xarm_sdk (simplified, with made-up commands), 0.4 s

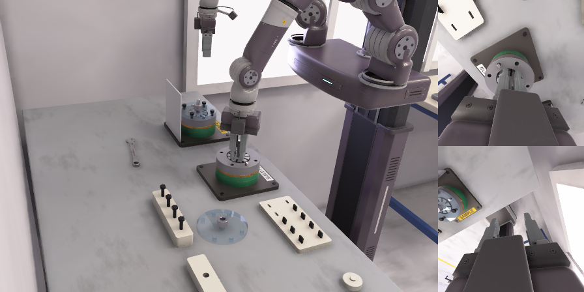R 348 -379 1053, 0 0 -100, -33 -94 0, 56. L 478 161 942, 1 1 -100, 80 -60 1, 14. Base. Camera 978 1084 1527, -38 -79 -47, -91 41 6
right.set_servo_cartesian([348.3, -379.1, 1053.0, 179.9, 0.0, -19.5])
right.set_gripper_position(506)
left.set_servo_cartesian([478.0, 160.7, 942.3, 179.7, -0.6, 52.9])
left.set_gripper_position(124)
base.move(0.0, 0.0, 0.0)

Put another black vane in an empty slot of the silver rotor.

right.set_servo_cartesian([348.2, -379.3, 1053.0, 179.9, -0.1, -19.5])
left.set_servo_cartesian([448.1, 226.1, 953.8, 179.7, -0.7, 65.9])
base.move(-0.1, 0.0, 0.0)
